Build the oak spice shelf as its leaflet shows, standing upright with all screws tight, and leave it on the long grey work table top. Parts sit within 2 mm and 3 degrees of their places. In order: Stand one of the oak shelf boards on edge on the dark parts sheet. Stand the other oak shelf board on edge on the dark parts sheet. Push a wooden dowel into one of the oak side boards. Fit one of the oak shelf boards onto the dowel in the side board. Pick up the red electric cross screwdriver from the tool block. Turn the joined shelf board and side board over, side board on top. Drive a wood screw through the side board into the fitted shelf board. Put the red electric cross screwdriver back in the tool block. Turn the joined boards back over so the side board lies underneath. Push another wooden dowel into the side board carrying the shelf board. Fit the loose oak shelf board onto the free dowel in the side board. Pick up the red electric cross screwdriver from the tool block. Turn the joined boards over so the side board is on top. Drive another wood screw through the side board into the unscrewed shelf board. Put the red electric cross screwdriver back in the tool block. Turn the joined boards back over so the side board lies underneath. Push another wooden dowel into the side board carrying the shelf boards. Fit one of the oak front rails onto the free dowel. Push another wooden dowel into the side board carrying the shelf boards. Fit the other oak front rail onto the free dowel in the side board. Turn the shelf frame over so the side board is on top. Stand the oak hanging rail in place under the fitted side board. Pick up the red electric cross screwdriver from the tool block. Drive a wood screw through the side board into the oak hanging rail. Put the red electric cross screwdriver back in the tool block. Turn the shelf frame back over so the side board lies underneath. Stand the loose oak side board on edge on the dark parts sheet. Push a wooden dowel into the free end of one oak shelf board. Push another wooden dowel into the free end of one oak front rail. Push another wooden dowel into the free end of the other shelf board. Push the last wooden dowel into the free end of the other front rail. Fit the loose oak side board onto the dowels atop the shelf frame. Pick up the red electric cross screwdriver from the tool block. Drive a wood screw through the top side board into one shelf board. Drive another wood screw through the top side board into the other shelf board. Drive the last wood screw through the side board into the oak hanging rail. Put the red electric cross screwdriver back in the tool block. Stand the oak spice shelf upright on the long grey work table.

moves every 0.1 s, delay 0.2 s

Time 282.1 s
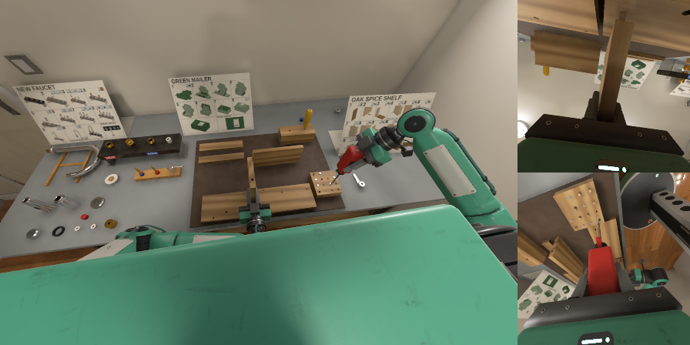C558 R574624337450587499503500400042e644608262 L494653328488514598401500487017e408639271 E491558

hold
hold
hold
L498506498
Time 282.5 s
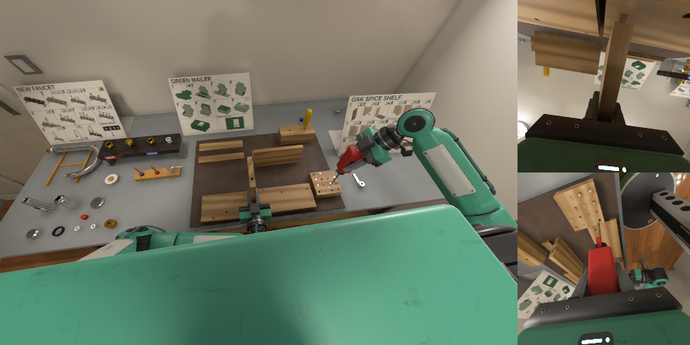C558 R574624337450587499503500400042e644608262 L494654328488514598401500488017e408639271 E491558

L498503498
L498498499
L498494499
L498493500
